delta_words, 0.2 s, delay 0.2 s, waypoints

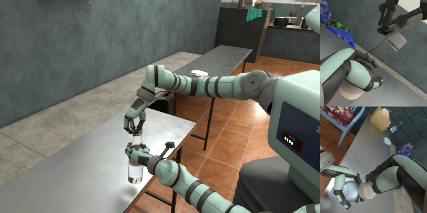R -67 420 619, 0 100 0, -74 -1 -68, 0, tips 22 39 98, 17 46 106, 5 44 104. L -65 505 655, -17 16 97, 99 2 17, 22, tips 12 -24 102, 18 -63 106, 4 -54 104. Camera 1390, 2 46 89, 100 -4 0

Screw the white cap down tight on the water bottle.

R left 5 up 9 near 7 tipaway 0t496517492i499484492m499488493 L left 1 near 2 tipaway 1 tipright 1 close 15t504477492i499505500m500512495
